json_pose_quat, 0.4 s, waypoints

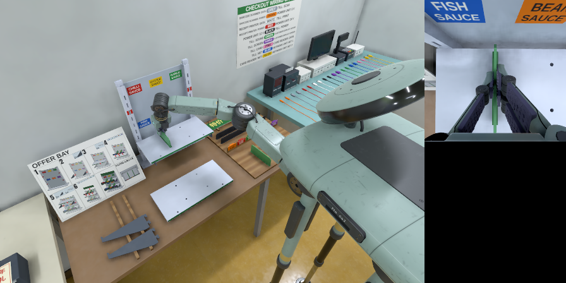R 843 407 203, 39 7 -92, 21 -98 1, 3. Base. Camera -163 526 983, 69 -28 -66, -41 -91 -5
{"arm": {"position": [0.843, 0.407, 0.203], "rotation": [0.016, -0.974, -0.102, -0.201], "gripper": 0.003}, "base": [0.000, 0.000, 0.000]}

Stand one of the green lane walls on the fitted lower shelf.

{"arm": {"position": [0.844, 0.407, 0.194], "gripper": 0.000}}
